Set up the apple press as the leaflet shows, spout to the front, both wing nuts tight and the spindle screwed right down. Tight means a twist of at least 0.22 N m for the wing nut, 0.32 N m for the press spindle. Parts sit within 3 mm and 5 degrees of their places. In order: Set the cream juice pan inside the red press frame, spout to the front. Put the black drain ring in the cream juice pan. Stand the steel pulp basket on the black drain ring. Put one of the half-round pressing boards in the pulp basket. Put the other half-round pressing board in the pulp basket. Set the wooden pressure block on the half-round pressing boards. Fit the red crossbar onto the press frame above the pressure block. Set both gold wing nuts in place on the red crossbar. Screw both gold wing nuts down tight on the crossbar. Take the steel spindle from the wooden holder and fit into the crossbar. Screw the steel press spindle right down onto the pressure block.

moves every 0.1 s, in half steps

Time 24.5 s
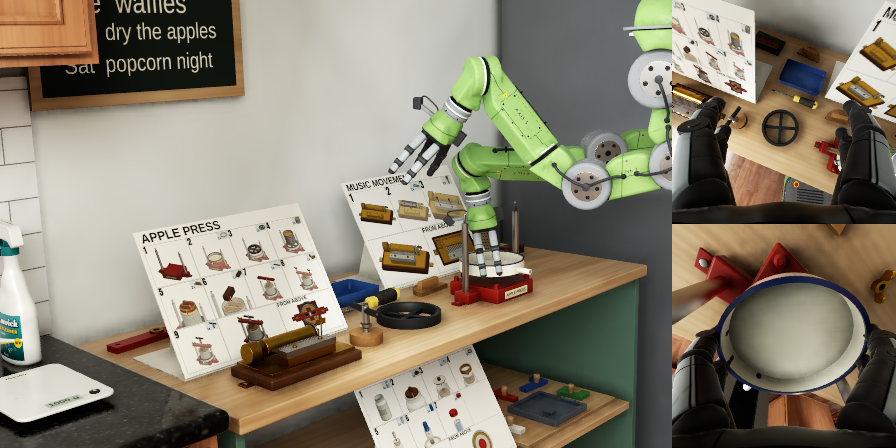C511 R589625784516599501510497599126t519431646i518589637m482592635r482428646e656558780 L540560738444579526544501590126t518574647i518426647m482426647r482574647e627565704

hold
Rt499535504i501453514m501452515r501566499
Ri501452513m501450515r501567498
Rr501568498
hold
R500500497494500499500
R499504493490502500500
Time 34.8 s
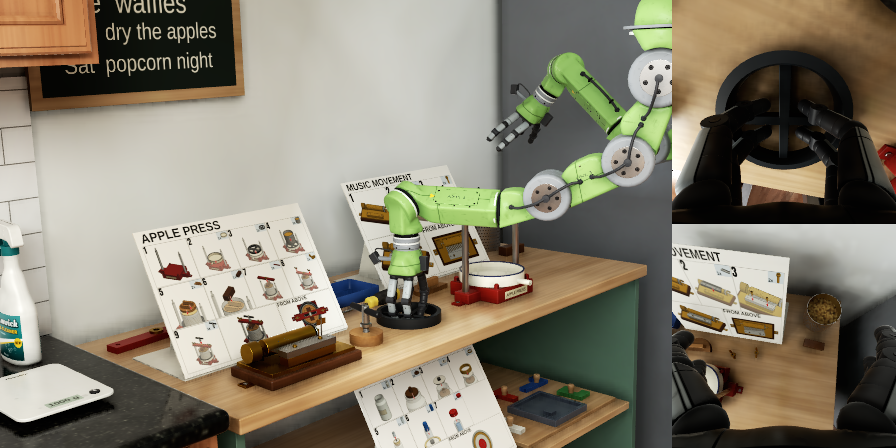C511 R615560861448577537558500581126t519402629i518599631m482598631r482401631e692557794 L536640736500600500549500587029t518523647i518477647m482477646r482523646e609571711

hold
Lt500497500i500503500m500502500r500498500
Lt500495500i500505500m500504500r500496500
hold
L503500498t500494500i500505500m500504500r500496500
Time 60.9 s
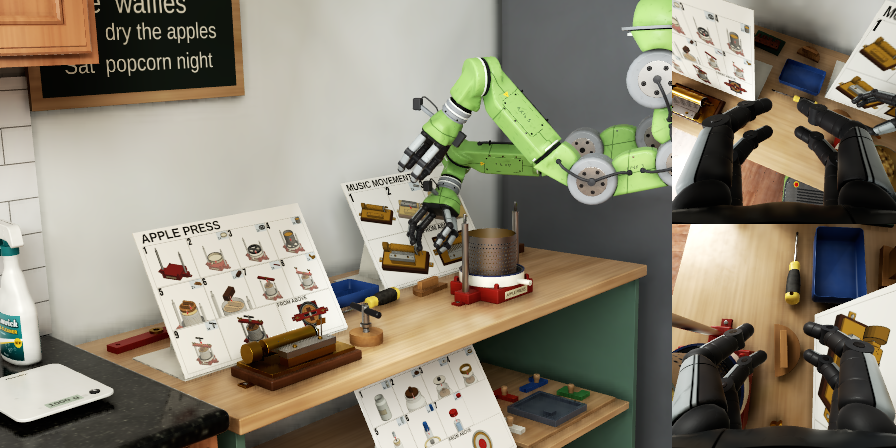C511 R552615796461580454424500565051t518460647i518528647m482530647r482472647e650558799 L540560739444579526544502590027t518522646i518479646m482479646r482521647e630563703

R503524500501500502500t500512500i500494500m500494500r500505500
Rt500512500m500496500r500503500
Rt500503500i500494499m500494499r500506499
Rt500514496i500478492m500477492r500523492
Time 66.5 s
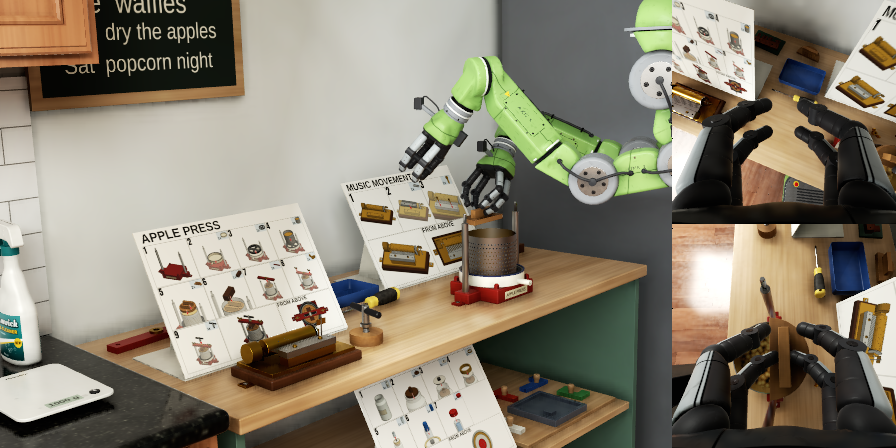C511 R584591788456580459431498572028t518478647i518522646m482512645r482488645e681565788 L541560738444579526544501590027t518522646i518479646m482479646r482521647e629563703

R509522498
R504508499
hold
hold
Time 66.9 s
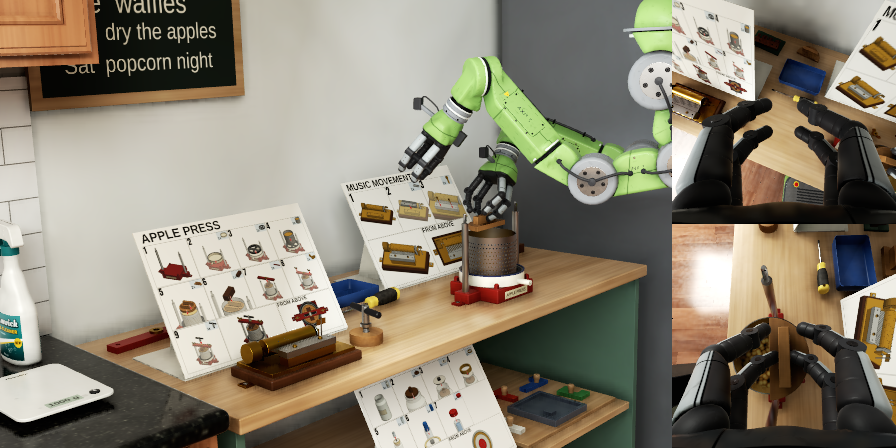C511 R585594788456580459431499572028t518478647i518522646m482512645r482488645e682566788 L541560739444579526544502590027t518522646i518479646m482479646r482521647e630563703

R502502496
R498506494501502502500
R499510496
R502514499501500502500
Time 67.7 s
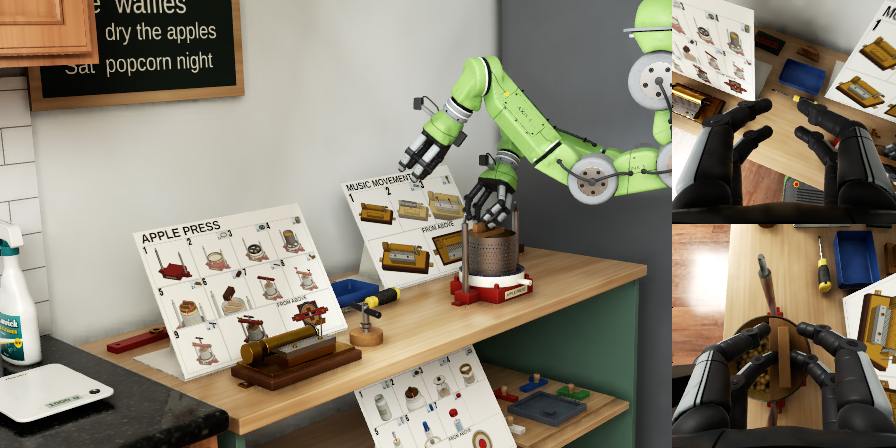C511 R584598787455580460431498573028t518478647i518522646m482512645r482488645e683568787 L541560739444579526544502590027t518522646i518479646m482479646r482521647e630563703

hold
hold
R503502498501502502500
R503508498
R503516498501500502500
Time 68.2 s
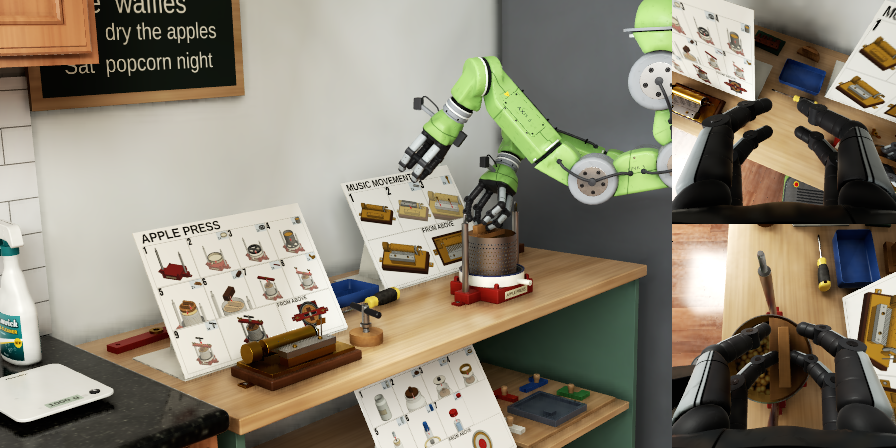C511 R585599787455580460432497573028t518478647i518522646m482512645r482488645e684569787 L541560739444579526544502590027t518522646i518479646m482479646r482521647e630563703

R502520499
R502516499
R503508500
R503504500
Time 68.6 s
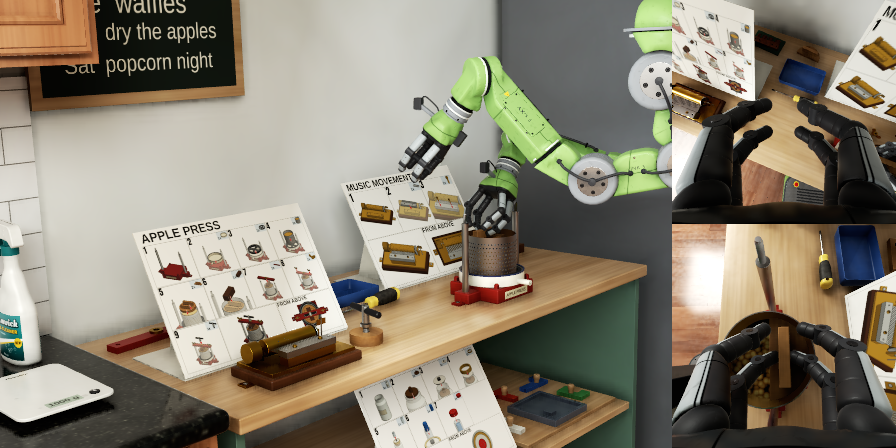C511 R585603787454580461432497573028t518478647i518522646m482512645r482488645e684570786 L541560739444579526544502590027t518522646i518479646m482479646r482521647e629563703

R503504500
hold
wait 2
Rt500501500i500499500m500502501r500498501
Rt500504499i500494499m500497500r500503500
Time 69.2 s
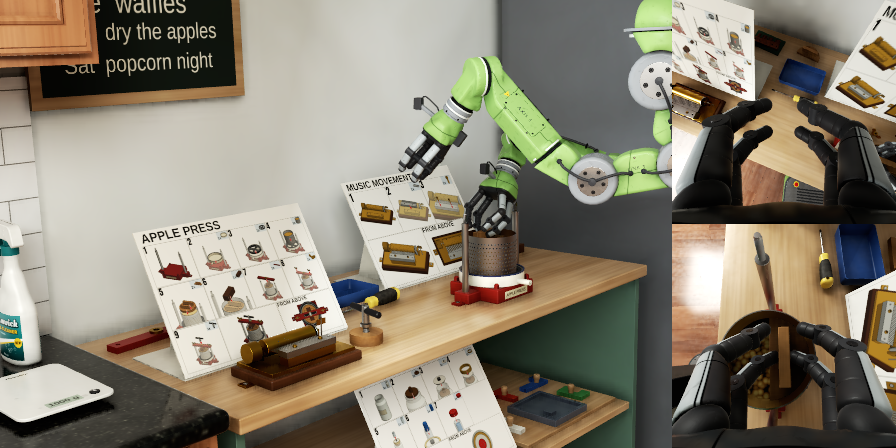C511 R585603787454580461432497573027t518478647i518522646m482513645r482487645e684570786 L541560739444579526544502590027t518522646i518479646m482479646r482521647e630563703

R502494499t500508497i500489496m500491497r500508497
R502484499t500502500i500498500m500505500r500495500
R502472499m500507501r500493501
R503460500m500508501r500493501
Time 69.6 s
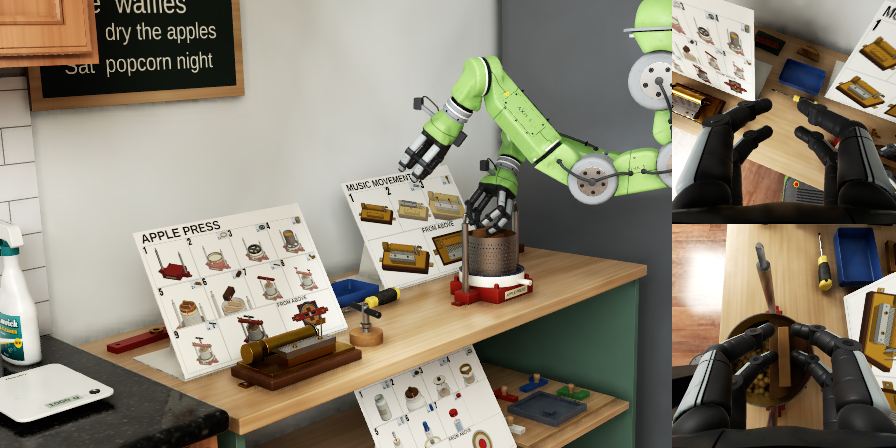C511 R584600787454580461432497573018t518482646i518517646m482516646r482484646e684569786 L541560739444579526544502590027t518522646i518479646m482479646r482521647e630563703

R511454517502506499500m500504501r500496501
R523456545502516496500m500501500r500499500
R534458572503528495500m500499500r500501500
R540456586505538496500
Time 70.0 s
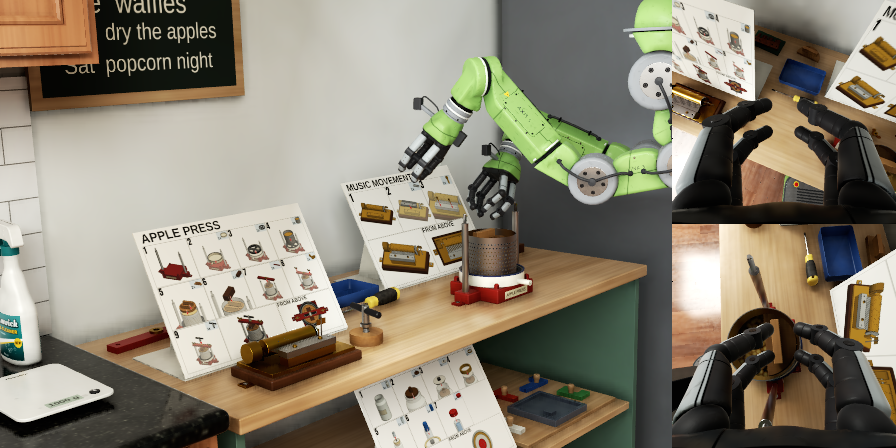C511 R588592795452581467440497580021t518482646i518518646m482520647r482480647e685566787 L541560738444579526544501590027t518522646i518479646m482479646r482521647e629563703

R544454590506548501500
R544454590507556505500m500499500
R544454588506562508500
R542452589505564506500
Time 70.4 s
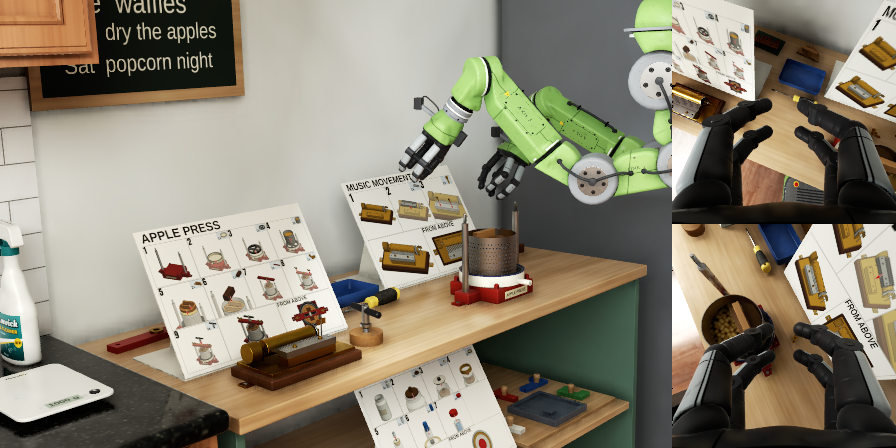C511 R596582814441580489473493596021t518482646i518518646m482519647r482481647e693565786 L541560739444579526544502590027t518522646i518479646m482479646r482521647e629563703

R542454592501566502500
R539454591498564497500
R539454591496562495500
R539452591495560497500
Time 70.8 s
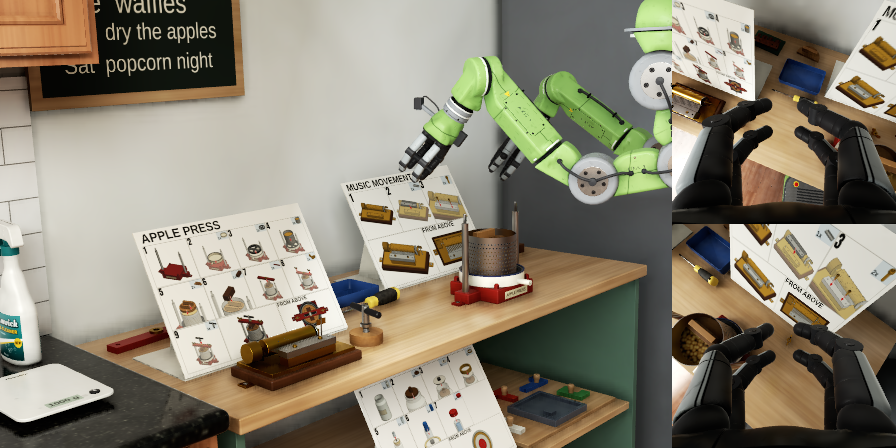C511 R604573834443581514517494598021t518482646i518519646m482519647r482481647e695561787 L541560739444579526544502590027t518522646i518479646m482479646r482521647e629563703

R539454591497556502500
R538456587499548508500
R536462574502538509500
R531466562502528509500
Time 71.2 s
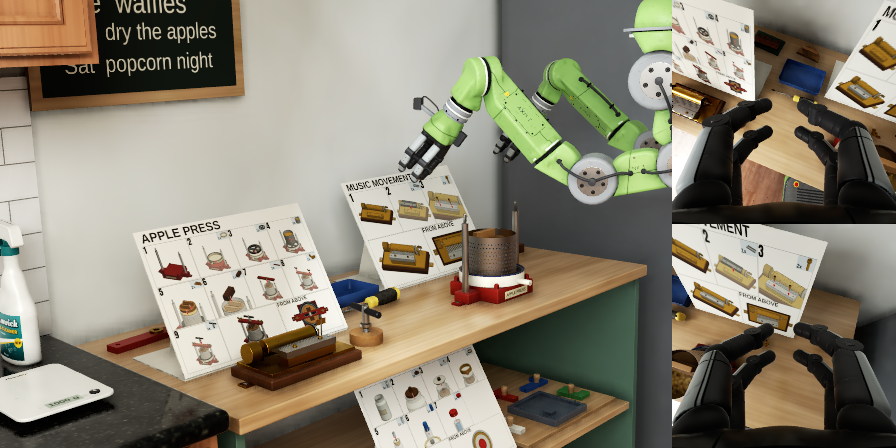C511 R611564852448579531549498587021t518482646i518519646m482519647r482481647e692559791 L541560739444579526544502590027t518522646i518479646m482479646r482521647e629563703

R523474548502520506500
R518480539502514506500
R513486526
R507494512501504502500
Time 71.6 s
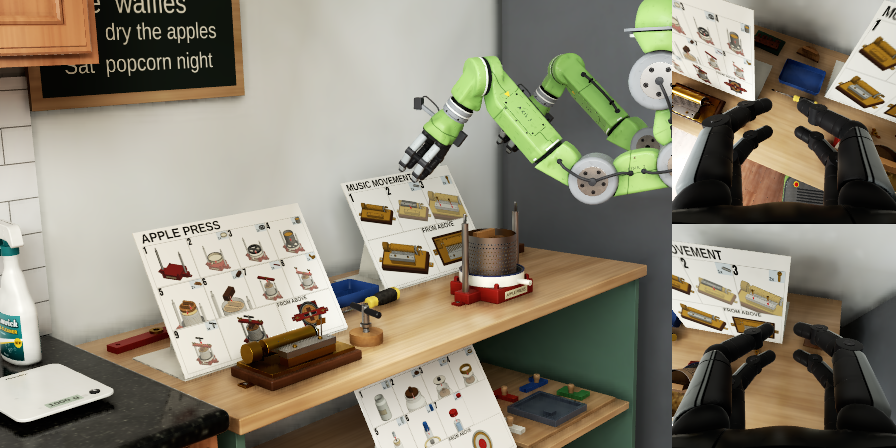C511 R615560861448577537558500582021t518482646i518519646m482519647r482481647e692558794 L541560739444579526544502590027t518522646i518479646m482479646r482521647e629563703

hold
R503498498
hold
B501502503
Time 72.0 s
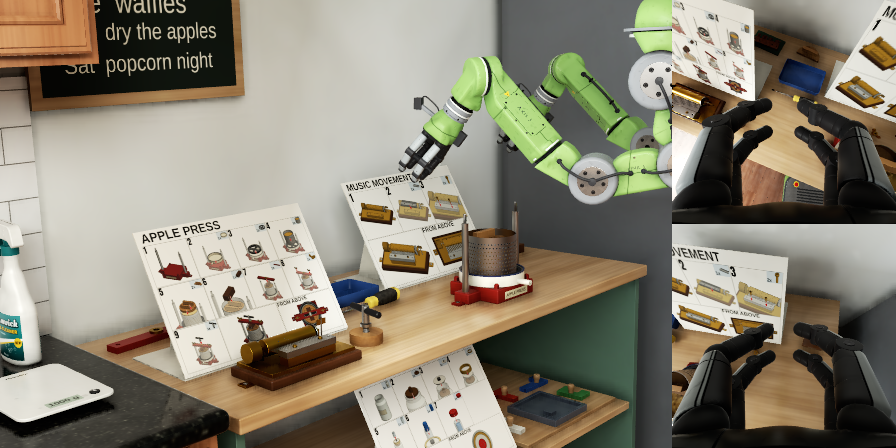C511 R615560861448577538558499581021t518482646i518519646m482519647r482481647e692558794 L541560739444579526544502590027t518522646i518479646m482479646r482521647e629563703

B502507513
B505515528
B507523543
B510531555
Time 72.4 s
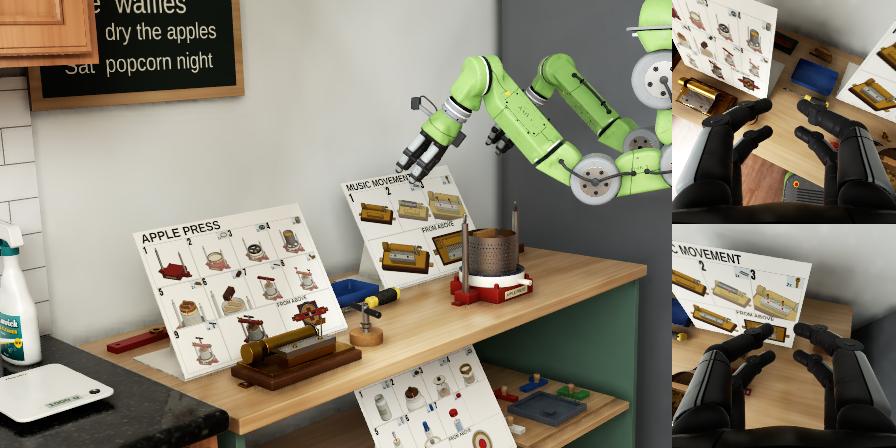C511 R603560852445577534552500585021t518482646i518519646m482519647r482481647e683558790 L537559725442579521537502593027t518522646i518479646m482479646r482521647e627563695

B511537565
B512541573
B511543578
B511543578
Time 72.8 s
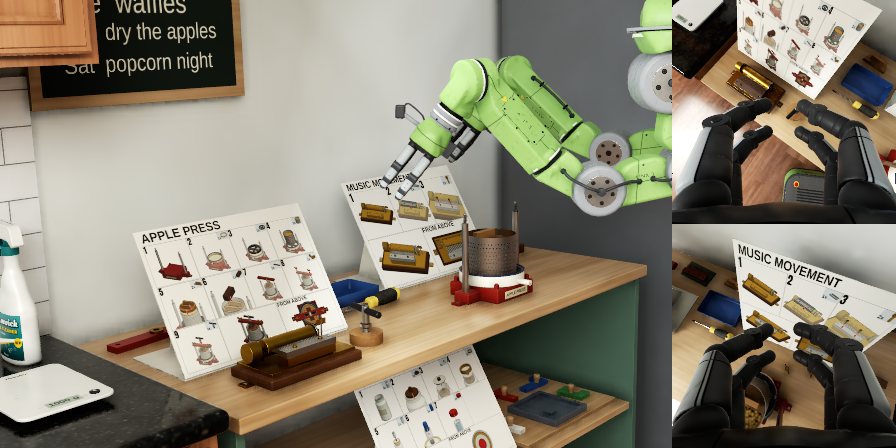C511 R570560822441577524537499593021t518482646i518519646m482519647r482481647e658558773 L527560686440579512521502598027t518522646i518479646m482479646r482521647e623563669

B511542576
B511539571
B510535563
B509529552
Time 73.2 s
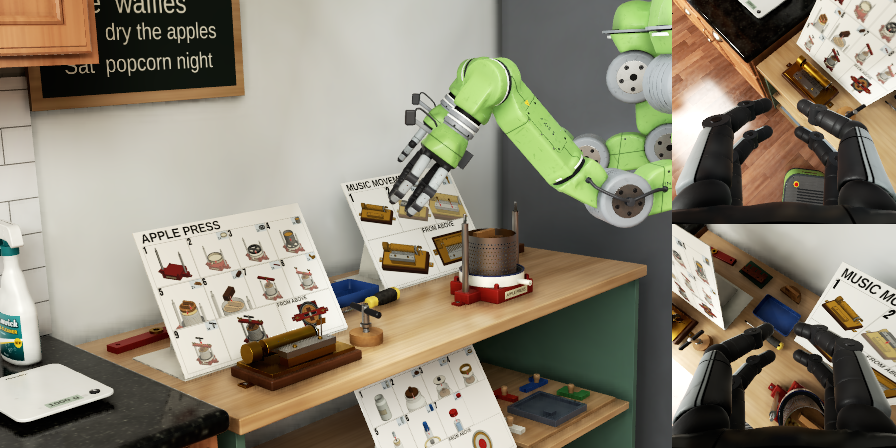C511 R539560776437577510515499599021t518482646i518518646m482519647r482481647e638558752 L529560633438579498498501600027t518522646i518479646m482479646r482521647e624563642

B507521538
B504513523
B502505511
B506501511
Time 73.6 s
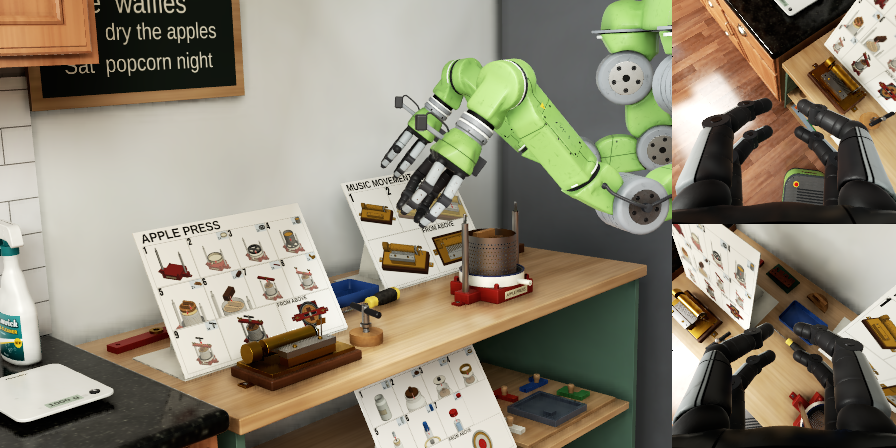C511 R530560758436577505507499600021t518482646i518518646m482519647r482481647e631558742 L531560615439579493490501600027t518522646i518479646m482479646r482521647e626563632

B514499522
B524501538
B532502551
B540503563
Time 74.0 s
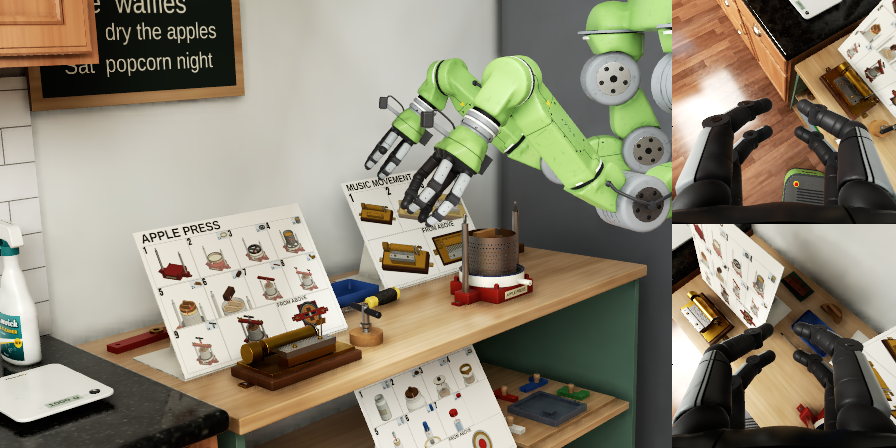C511 R518559746436576498497500600021t518482646i518519646m482519647r482481647e617558738 L532559604439578487481502598027t518522646i518479646m482479646r482521647e623563627

B545504571
B548505577
B548505578
L508496501500500502500 B547504577
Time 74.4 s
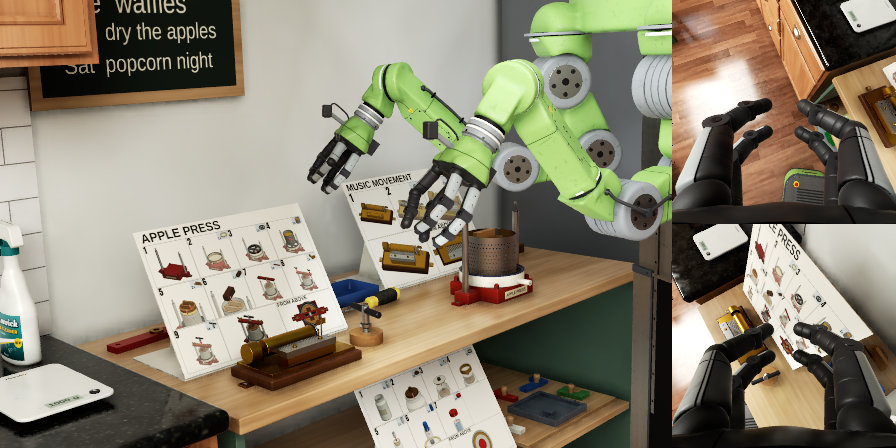C511 R488560707438577485476499597021t518482646i518519646m482519647r482481647e589558722 L532560571444579475461502592027t518522646i518479646m482479646r482521647e618563615

B545504573
B541504566
B534503555
B526502542
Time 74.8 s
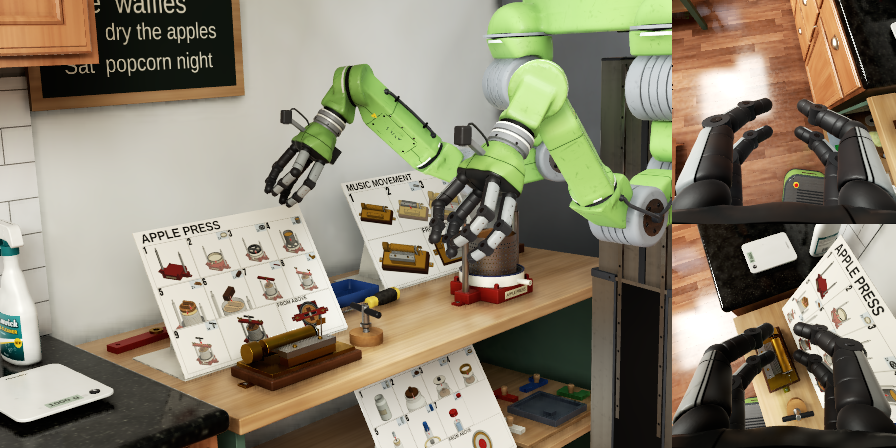C511 R471560670442577474459499591021t518482646i518519646m482519647r482481647e568558703 L540560544449578464444501583027t518522646i518479646m482479646r482521647e616563604

L507496503 B517501528
B508500513
hold
hold
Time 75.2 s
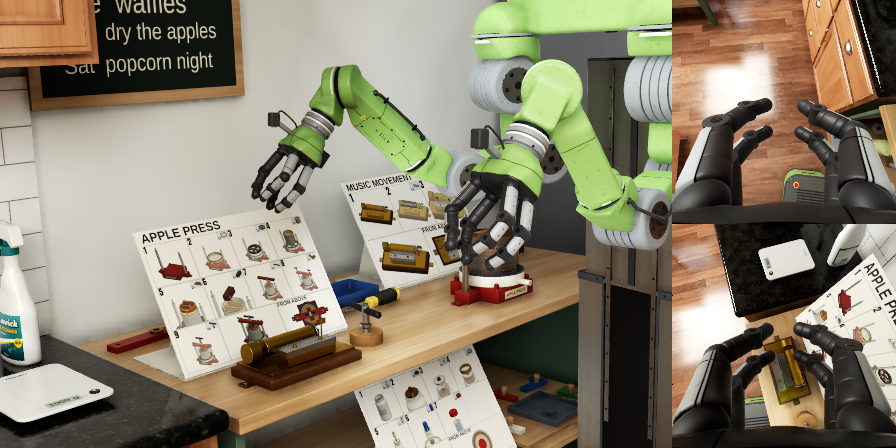C511 R468560659443577471454499589021t518482646i518519646m482519647r482481647e563558698 L544560537451578462440501580027t518522646i518479646m482479646r482521647e616563601

hold
hold
hold
hold
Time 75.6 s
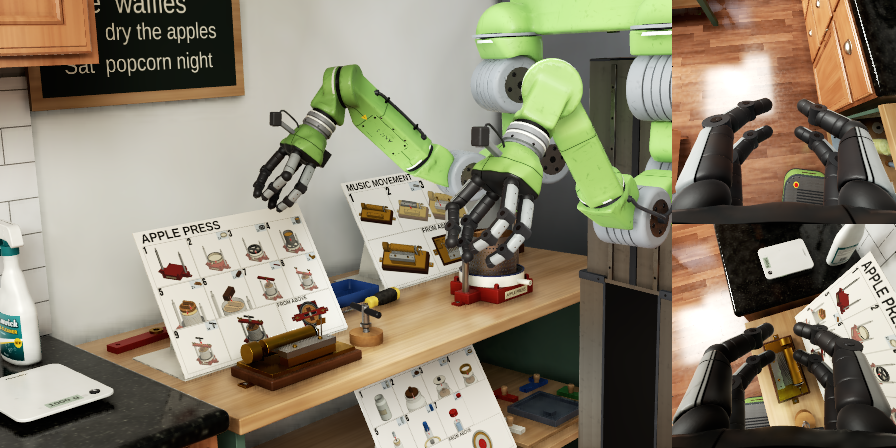C511 R468560660443577471454499589021t518482646i518519646m482519647r482481647e563558698 L544560538451578462440502580027t518522646i518479646m482479646r482521647e616563601

hold
hold
hold
hold
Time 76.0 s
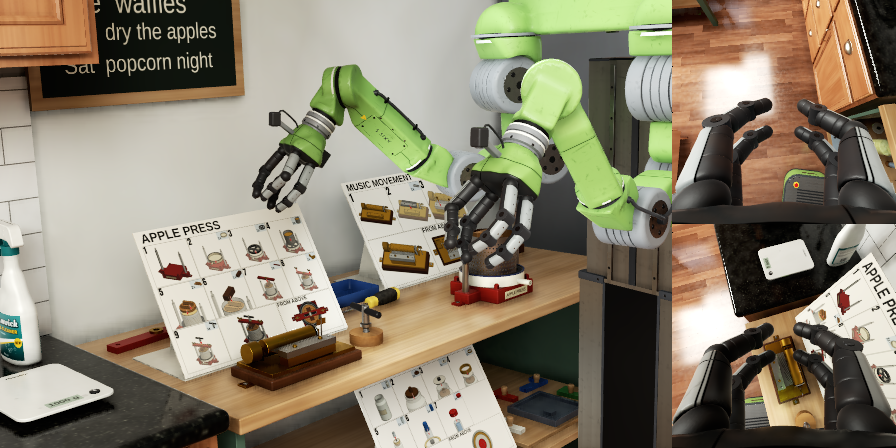C511 R469560660443577471454499589021t518482646i518519646m482519647r482481647e563558698 L544560538451578462440501580027t518522646i518479646m482479646r482521647e616563601

R503502523506494501500t500495500i500504500m500504500r500496500
R503504547513486501500e492514512 Le498498499
R502506573521476503500i500504500m500504500
R503506589526466505500t500499500
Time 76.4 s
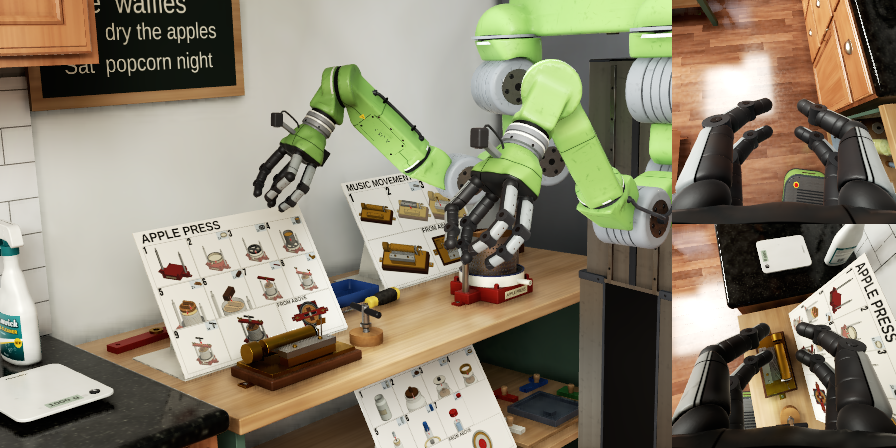C511 R469561668445578472446492584029t518477646i518522646m482522647r482478647e562560700 L544560538451578462440501580027t518522646i518479646m482479646r482521647e616563601

R505504605534456507500
R508506613542446510500
R507508615547440513500
R507510611549438518500
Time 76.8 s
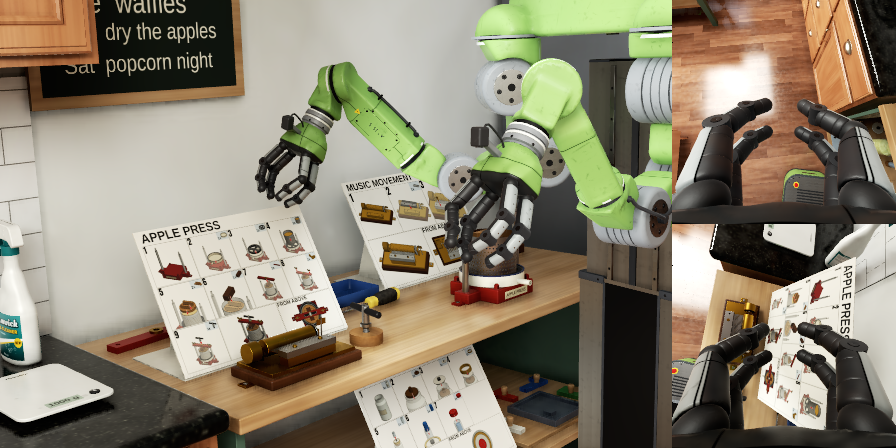C511 R470562690448582475422467554030t518477646i518523646m482523647r482477647e562560706 L544560538451578462440501580027t518522646i518479646m482479646r482521647e616563601

R505510604551438523500
R507508596554440527500
R508506589556444528500
R508506587558446527500
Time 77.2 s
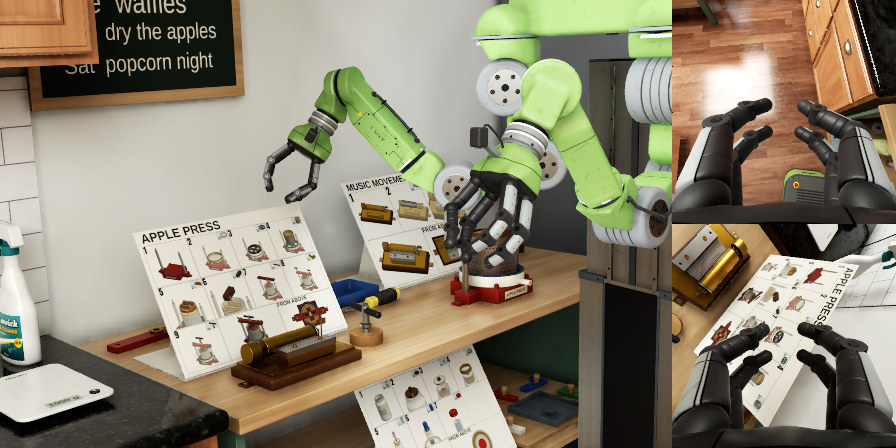C511 R470564711443580481418442502030t518477646i518523646m482523647r482477647e562566710 L544560538451578462440501580027t518522646i518479646m482479646r482521647e616563601

R507506585560446523500
R506508584564446518500
R506506584566448510500
R506506584565448503500
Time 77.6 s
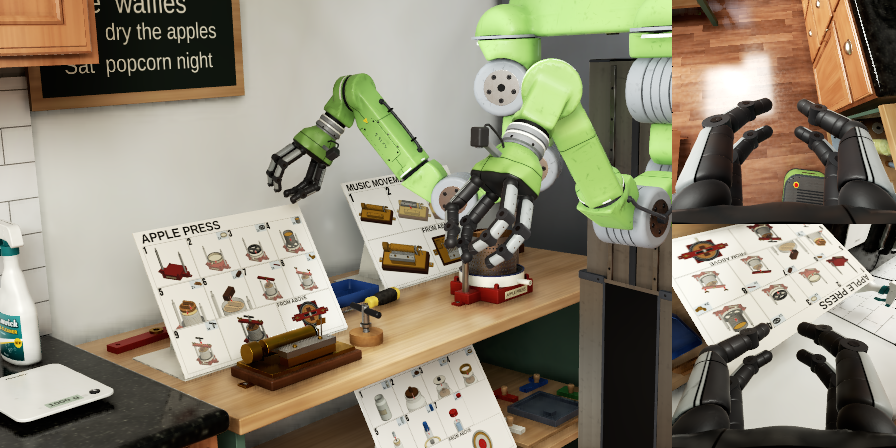C511 R471566728437577493436443448030t518477646i518523646m482523647r482477647e561572714 L544560538451578462440501580027t518522646i518479646m482479646r482521647e616563601

R504504583561444493500
R503506585557442480500
R503504585551442470500
R503504585544440465500
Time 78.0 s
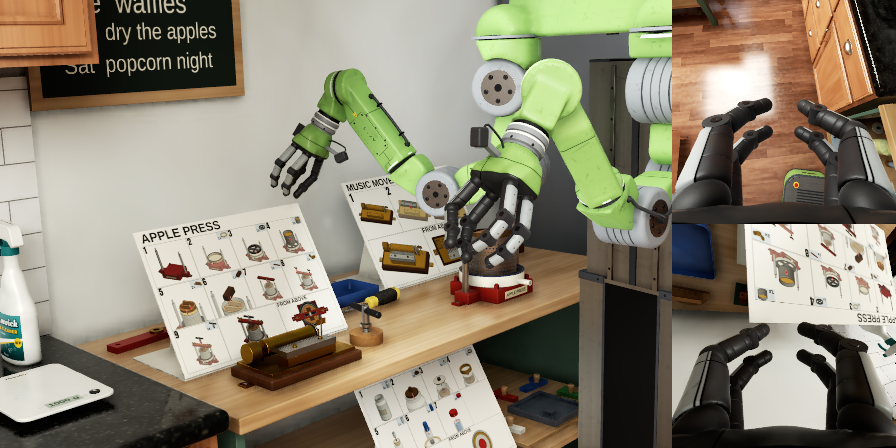C511 R471567746448585501463478410030t518477646i518523646m482523647r482477647e554568721 L544560538451578462440501580027t518522646i518479646m482479646r482521647e616563601

R502502587535438461500
R502504591529436456500
R502504596520434456500
R503506600515432458500
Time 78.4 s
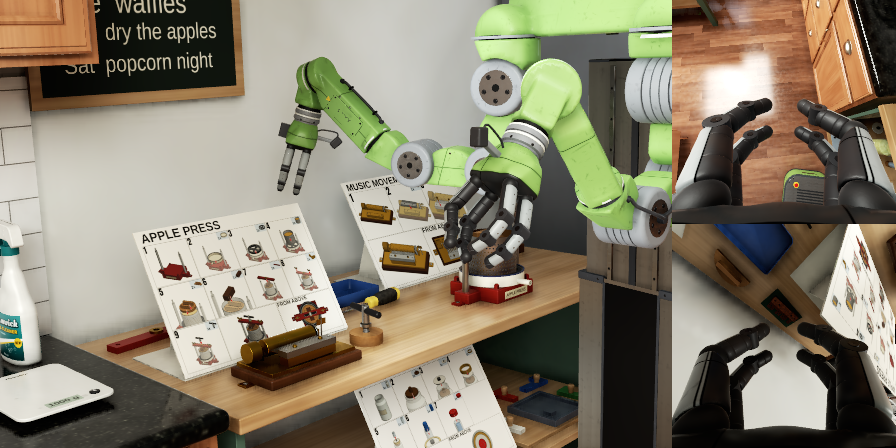C511 R472569764474597501505502400030t518477646i518523646m482523647r482477647e542552731 L544560538451578462440501580027t518522646i518479646m482479646r482521647e616563601

R505510605510432463500e454406558 Le498502499
R505516610508434468500e453428564
R506530608506442478500e460462563
R507550600504452486500e472496557 Le496502498
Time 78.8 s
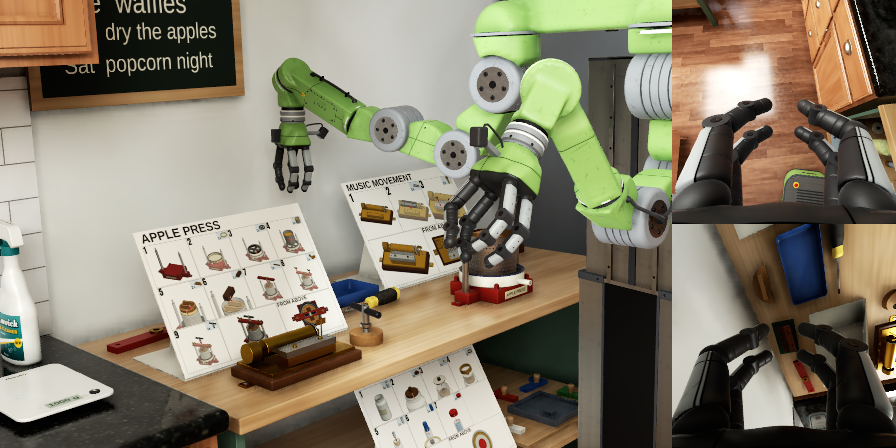C511 R472572784496600499546501411030t518477646i518523646m482523647r482477647e532537744 L543560538451578462440502580027t518522646i518479646m482479646r482521647e616563601

R507570585504472495500
R505588566
R504604544
R504612526
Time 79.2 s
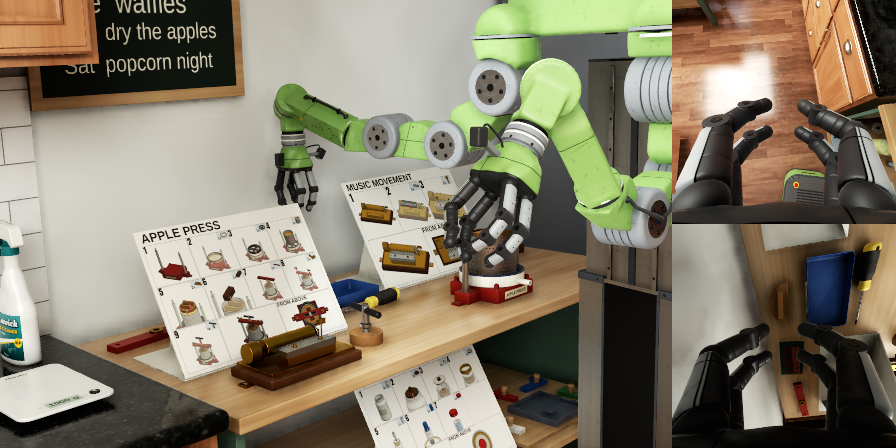C511 R473590801501600499561498421030t518477646i518523646m482523647r482477647e530543753 L544560538451578462440502580027t518522646i518479646m482479646r482521647e616563601

R503614508
R502606501
R501590498
R501572498
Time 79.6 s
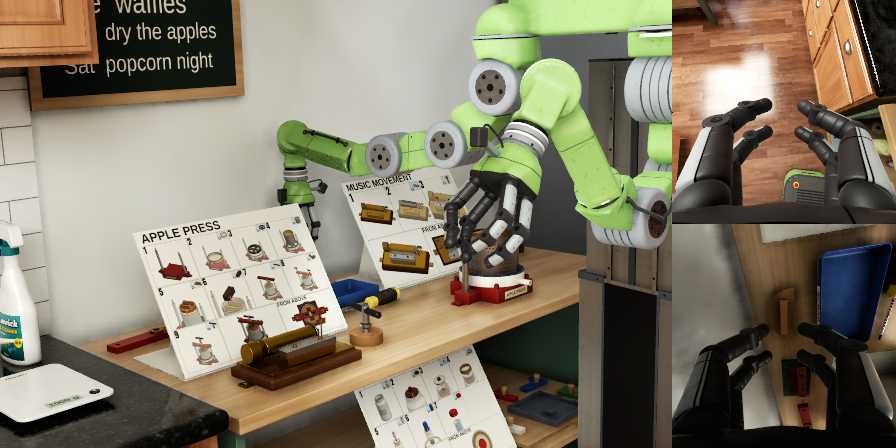C511 R473612803501600499561499421030t518477646i518523646m482523647r482477647e531553753 L543560538451578462440502580027t518522646i518479646m482479646r482521647e616563601

R501556498
R503542499
R503522499
R503506499
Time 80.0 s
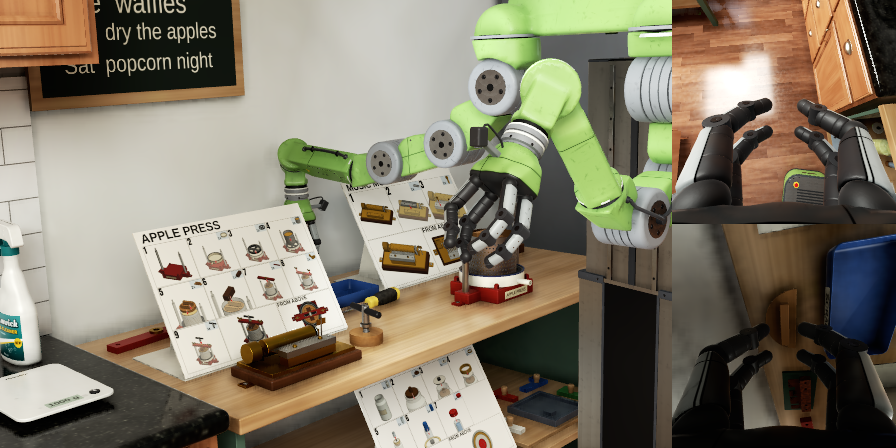C511 R473621803500600500560500420030t518477646i518523646m482523647r482477647e532556752 L544560538451578462440502580027t518522646i518479646m482479646r482521647e616563601

hold
hold
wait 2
R502498496
R502498495
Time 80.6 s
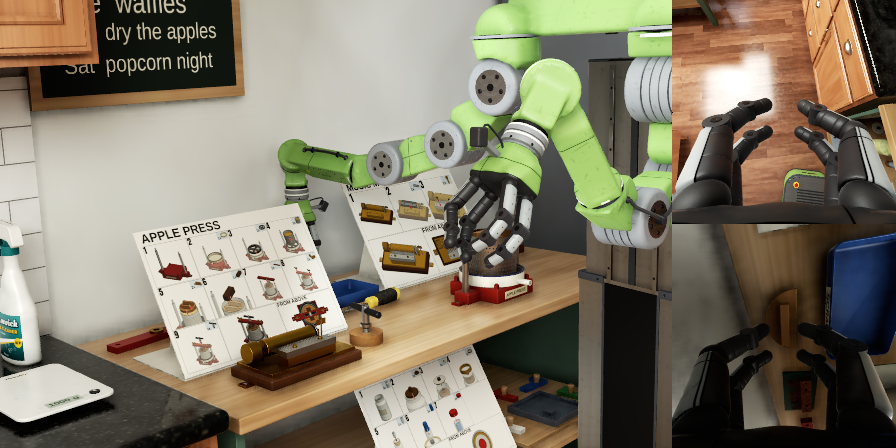C511 R473621803500600500560500420030t518477646i518523646m482523647r482477647e532557752 L544560538451578462440502580027t518522646i518479646m482479646r482521647e616563601

hold
hold
hold
R505516498
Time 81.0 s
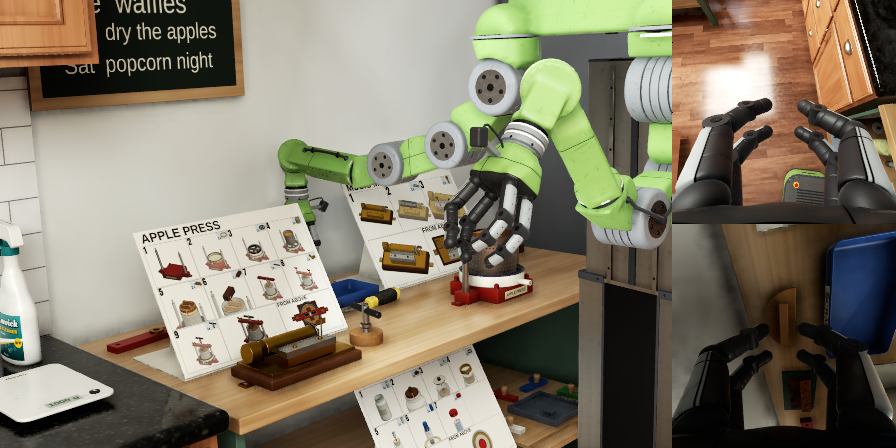C511 R473621802500600500560500420030t518477646i518523646m482523647r482477647e532557752 L544560538451578462440502580027t518522646i518479646m482479646r482521647e616563601

R505532498
R505540498
R502536501500498500500
R503532499
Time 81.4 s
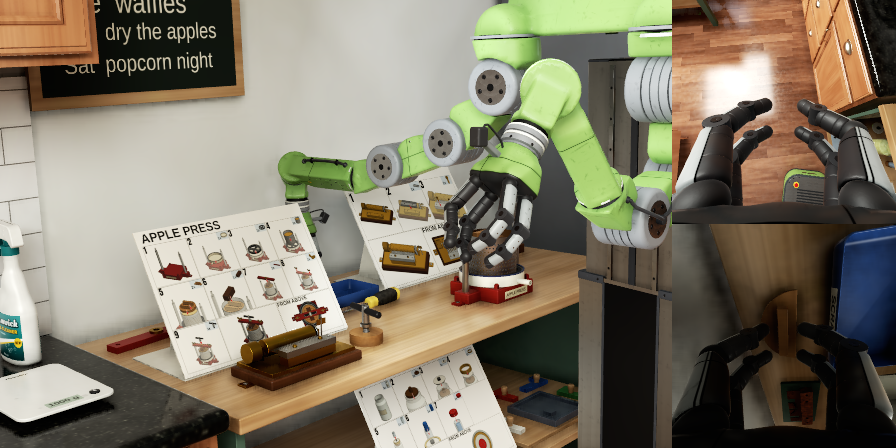C511 R473629802501600500561499421030t518477646i518523646m482523647r482477647e532558752 L544560538451578462440502580027t518522646i518479646m482479646r482521647e616563601

R503528499
R503524499
R505524498
R503518499
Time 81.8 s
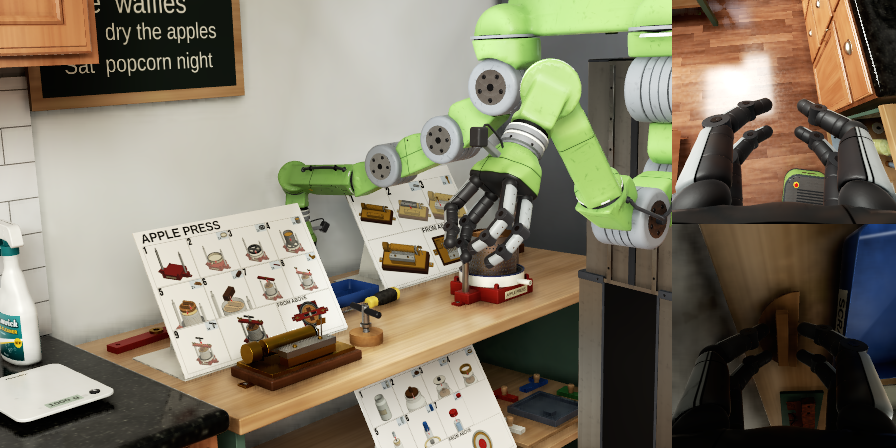C511 R473634802500600500561499421030t518477646i518523646m482523647r482477647e531558752 L544560538451578462440502580027t518522646i518479646m482479646r482521647e616563601

R503514499
R503506499
hold
hold
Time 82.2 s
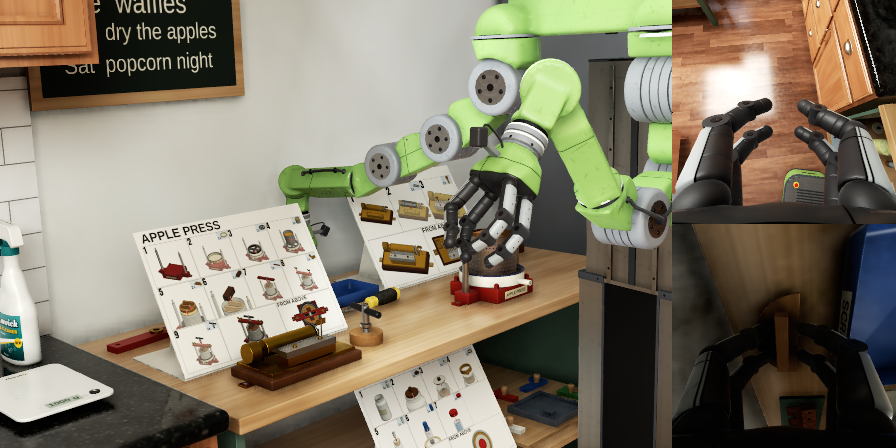C511 R473637802500600500561500421030t518477646i518523646m482523647r482477647e531558753 L543560538451578462440502580027t518522646i518479646m482479646r482521647e616563601

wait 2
Rt500502500i500498500m500497500r500503500
Rt500505500i500496500m500494500r500505500
Ri500496500r500505500
Rt500504500i500496500m500494500r500505500
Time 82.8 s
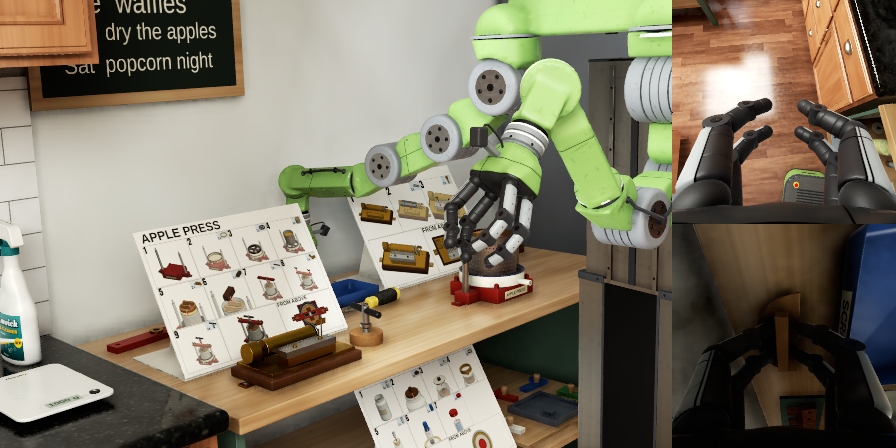C511 R473637802500600500561500421023t518481646i518520646m482519647r482481647e531558753 L544560538451578462440502580027t518522646i518479646m482479646r482521647e616563601

Rt500504500i500496500m500494500r500505500
Rt500504500i500496500m500494500r500505500
Rt500504500i500496500m500494500r500505500
Rt500504500i500496500r500505500
